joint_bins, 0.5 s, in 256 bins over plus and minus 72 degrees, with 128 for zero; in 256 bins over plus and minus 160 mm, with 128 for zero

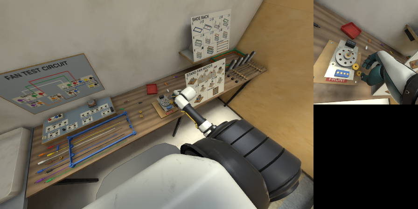R joints -8 32 105 15 -62 29, 415 -408 895, -1 1 -100, 95 -31 -1, 18, tips 15 31 123, 23 64 124, 6 65 124, -10 40 65, -22 39 59. Torso joints 459. Base. Head -29 55. Camera 53 -38 1553, 50 -28 -82, -49 -87 0

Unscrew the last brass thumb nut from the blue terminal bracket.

144 100 119 78 96 173 68 127 118 131 128 133 129 128 132 129 128 128 130 129 128 130 128 128 128 128 128 128
